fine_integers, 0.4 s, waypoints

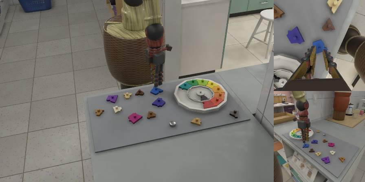R 415 -156 75, 0 1 -100, -100 4 0, 22. Base. Camera 1354 -893 922, -67 44 -60, 58 81 -6
41470,-15617,7454,-21713,22577,78,2199,0,0,0

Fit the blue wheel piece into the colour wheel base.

41394,-15475,5347,-21784,22605,15,2200,21,0,-2
